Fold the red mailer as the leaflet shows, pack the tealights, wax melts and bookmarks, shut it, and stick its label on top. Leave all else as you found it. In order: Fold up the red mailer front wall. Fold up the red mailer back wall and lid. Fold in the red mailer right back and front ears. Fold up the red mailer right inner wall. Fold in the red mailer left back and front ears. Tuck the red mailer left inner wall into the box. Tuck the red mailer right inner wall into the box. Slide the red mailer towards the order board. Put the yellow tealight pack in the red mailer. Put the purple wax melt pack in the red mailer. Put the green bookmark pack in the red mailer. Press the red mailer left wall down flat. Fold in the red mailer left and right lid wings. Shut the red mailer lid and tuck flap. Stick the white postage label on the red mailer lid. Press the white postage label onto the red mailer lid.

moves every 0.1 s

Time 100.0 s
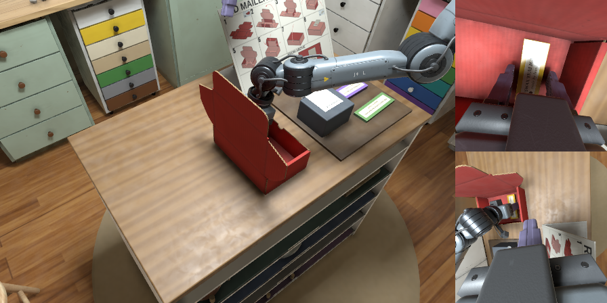C550 R502619463481588456439525575000e503557566 L516687415481597485440500580055e614619416

L503465503500500500521
L514462511
L527463518
L534466521
L535467522
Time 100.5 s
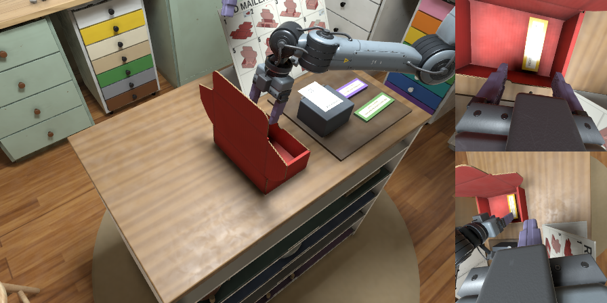C550 R502619463481588456439525575000e503557566 L526669422480597486440500580076e625625423

L538473525
L542480527e531510522
L545489528
L545496529
L545500530
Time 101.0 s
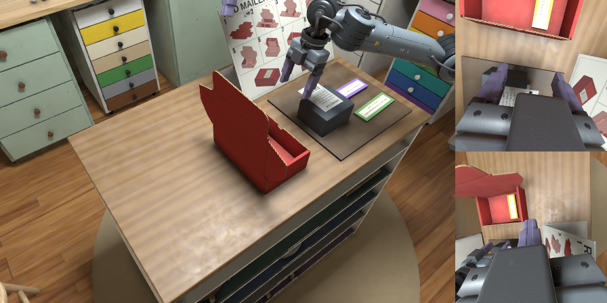C550 R502619463481588456439525575000e503557566 L549659436480597485440500580076e643631432

L546501530
L546501530
L546501530e535499496
L545501530
L545502531
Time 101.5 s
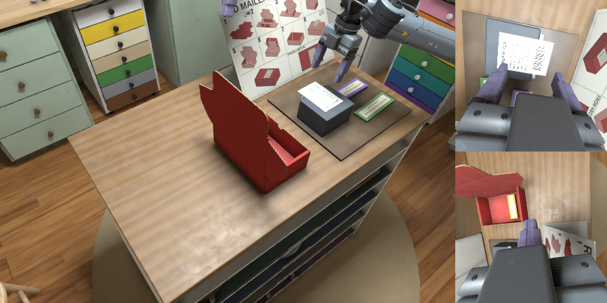C550 R502619463481588456439525575000e503557566 L576659454480597485440500580076e663631429

L546506530
L545511529501499499500
L543518528
L541524528
L540528526e494496477
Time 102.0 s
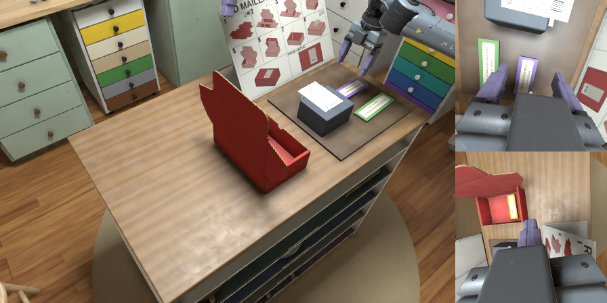C550 R502619463481588456439525575000e503557566 L599667469480597485440500580076e670628416

L537529524e489497482
L523519514e492499490
L509508505e498500497
hold
hold
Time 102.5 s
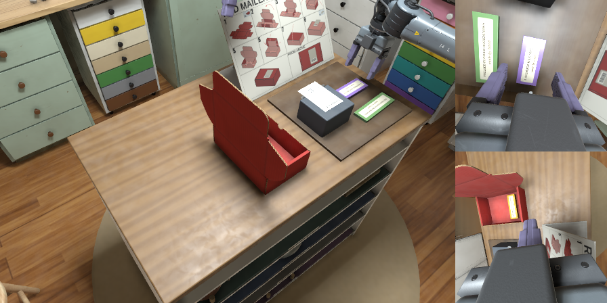C550 R502619463481588456439525575000e503557566 L607674474481597486440500580076e666627411

hold
hold
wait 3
L499515499
L497529499
L494533498
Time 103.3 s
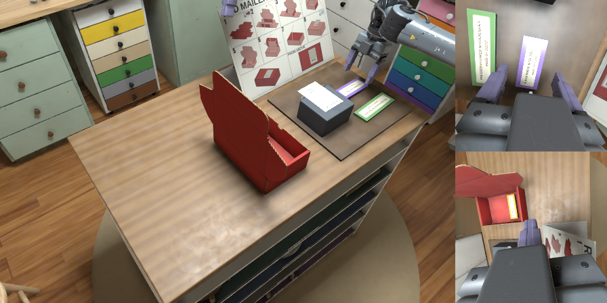C550 R502619463481588456439525575000e503557566 L607680474481597485440500580076e662627408

L495531499500501500500
L497525497
L498518497
L499510498
L499503500
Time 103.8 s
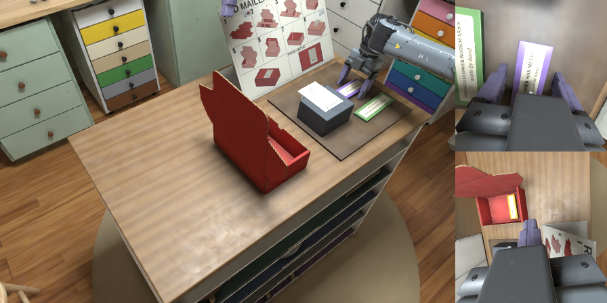C550 R502619463481588456439525575000e503557566 L605692472480597485440500580076e650625403

hold
L501500500500500500496
L500499500
hold
hold
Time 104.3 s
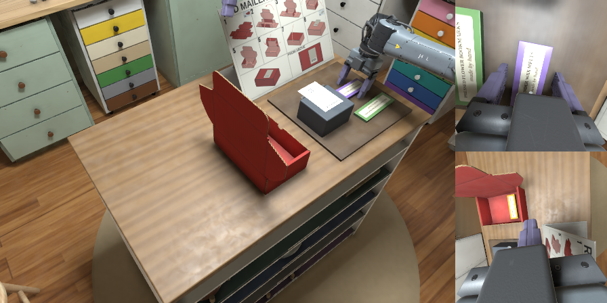C550 R502619463481588456439525575000e503557566 L605692473481597485440500580076e650625403

hold
L500500500500500500496
hold
L500500500500500500496
hold
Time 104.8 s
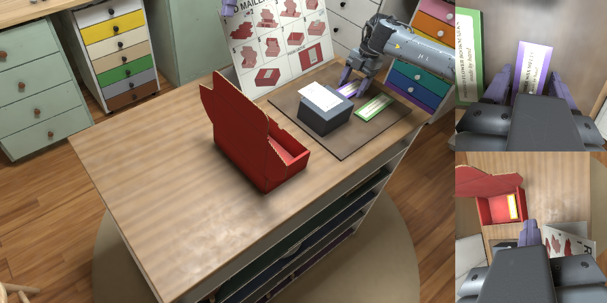C550 R502619463481588456439525575000e503557566 L605692473481597485440500580064e650625403

L500500500500500500496
hold
L500500500500500500496
hold
L500500500500500500496
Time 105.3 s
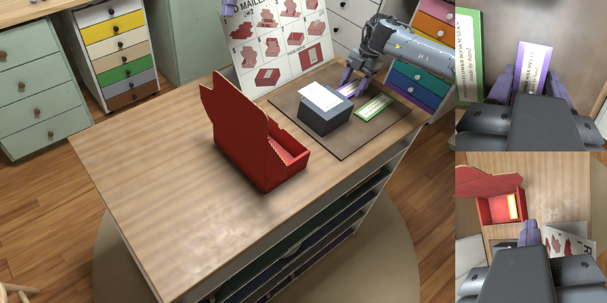C550 R502619463481588456439525575000e503557566 L605692473481597485440500580052e650625403

hold
L500500500500500500496
hold
L500500500500500500496
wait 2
L500498500
L500487501
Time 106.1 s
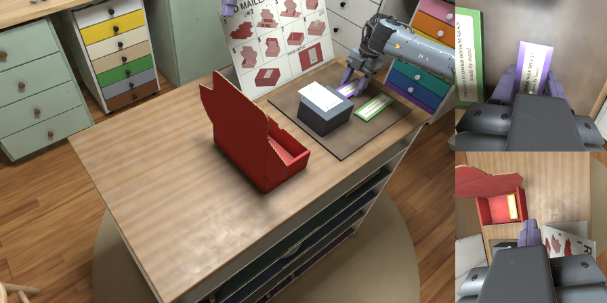C550 R502619463481588456439525575000e503557566 L605692473481597485440500580049e650625403

L500473501
L501462501
L499456499e538504524
L494454495e535503527
L488455489
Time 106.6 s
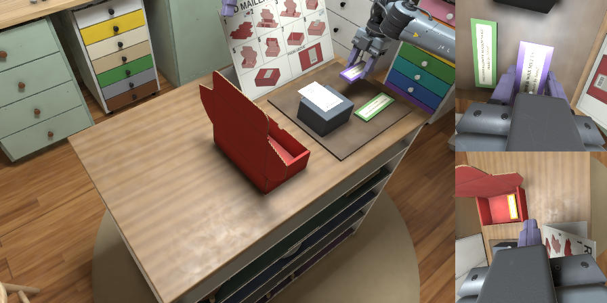C550 R502619463481588456439525575000e503557566 L604674472481597486440500580049e669627414

L478468477
L468482468
L462492464
L462497464
L462499463e491505516
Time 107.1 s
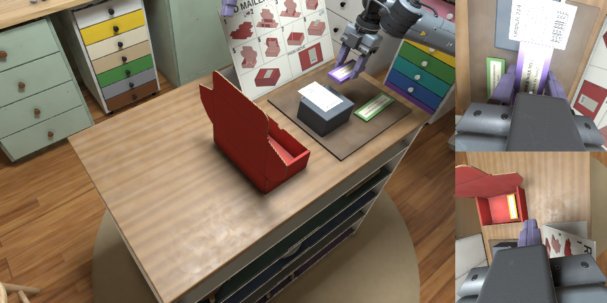C550 R502619463481588456439525575000e503557566 L588662456481597486440500580049e673628423

L461500463e485505518
L461500464e479505516
L461499463
L461499463
L460499463
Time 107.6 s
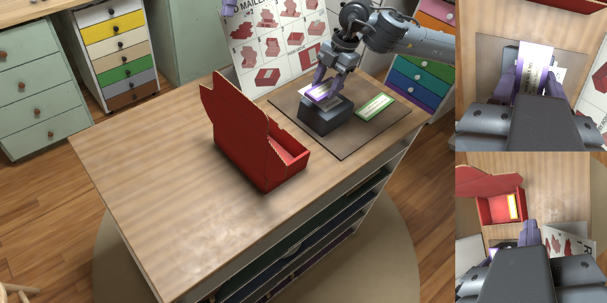C550 R502619463481588456439525575000e503557566 L567662435481597486440500580049e662631432

L460499464
L460499464
L461501463
L461504463
L462508464
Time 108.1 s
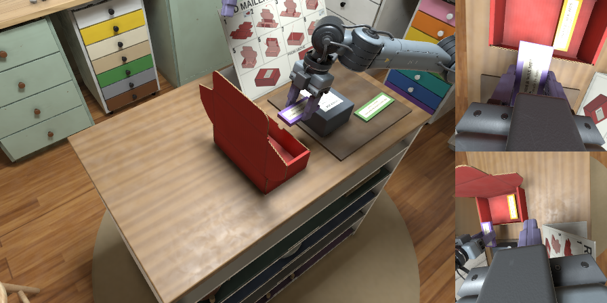C550 R502619463481588456439525575000e503557566 L547663415481597486440500580049e643630430

L462512465
L463516466
L466518468
L479511480
L492503494
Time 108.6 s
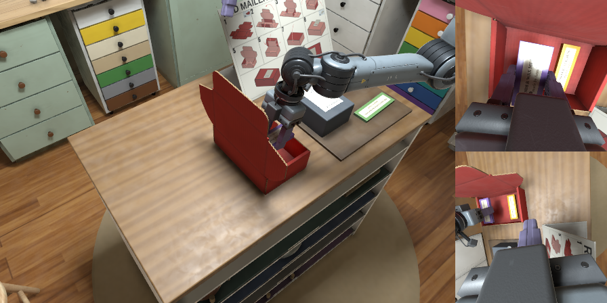C550 R502619463481588456439525575000e503557566 L530671399481597486440500580049e628626419

hold
hold
hold
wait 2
L499499501
hold
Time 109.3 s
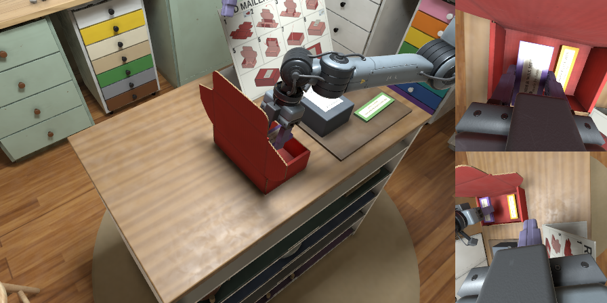C550 R502619463481588456439525575000e503557566 L529671399481597485440500580049e628626419

hold
hold
L498518499
L497536498
L498543497
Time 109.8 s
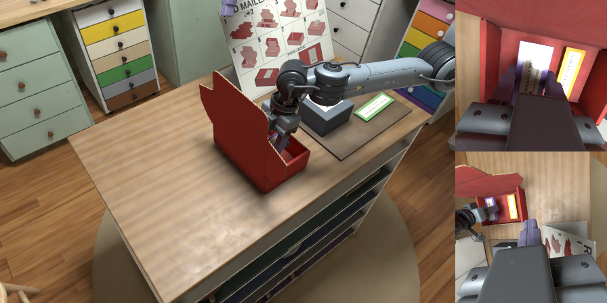C550 R502619463481588456439525575000e503557566 L529681398481597485440500580049e628625416

L499540499e499496486
L500532500
L501521499500501500514
L500510500
hold
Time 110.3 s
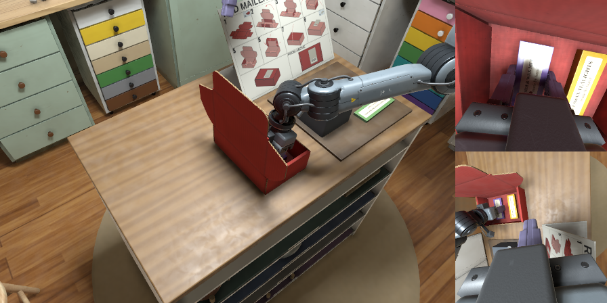C550 R502619463481588456439525575000e503557566 L529694398481597485441500581049e627623412

L500500500
hold
hold
L500498500
L500489500
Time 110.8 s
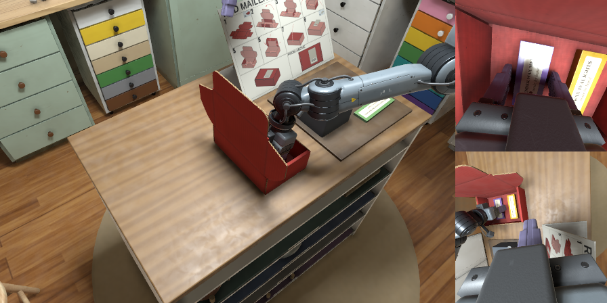C550 R502619463481588456439525575000e503557566 L529693398481597485441500581063e627623412

L500479500
L500470501
L503465503500500500513
L515463510
L528464517
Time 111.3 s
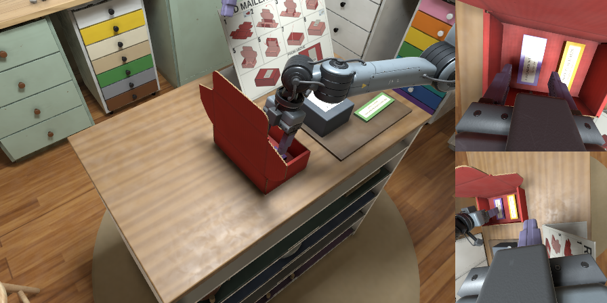C550 R502619463481588456439525575000e503557566 L533675401480597486441500581063e630626417

L535465520500499500500
L535466521
L538473523
L541481525500499499500
L545489527e537504524
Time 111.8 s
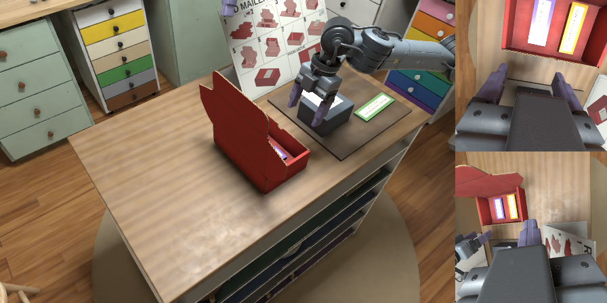C550 R502619463481588456439525575000e503557566 L552661412480597485440500580076e647631433

L546495528
L546499528
L546501528500499499500
L546501529
L546501528e548489494
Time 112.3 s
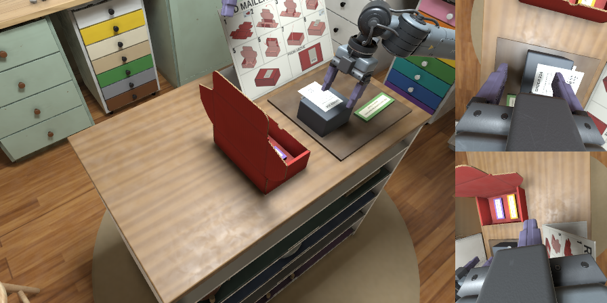C550 R502619463481588456439525575000e503557566 L577659427481597484439500579076e672630436

L546501528501499500500e546486488
L546502529e542484478
L545506528e535483466
L544511527e525483457
L542517527e510484450
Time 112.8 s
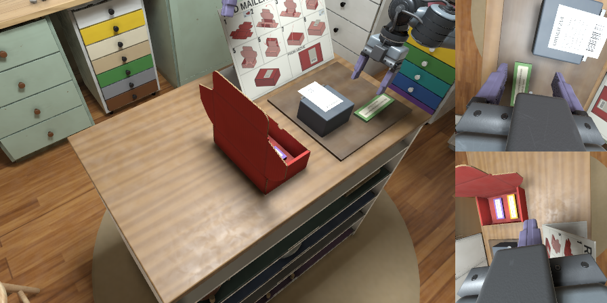C550 R502620463481588456439525575000e503557566 L604662443480597484438500578076e692621420

L541523526501499500500e494488448
L540528525e480493453
L537529521e472498465
L523520512e481499482
L509509504500500498500e495499495
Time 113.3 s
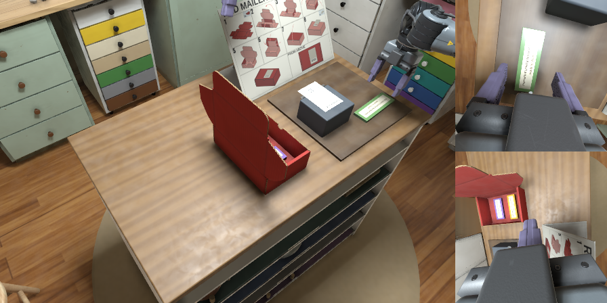C550 R502619463481588456439525575000e503557566 L620673453480597485437499578076e682618399

hold
hold
L499514500
L498528500501500500500e454501475
L496533499e435496466
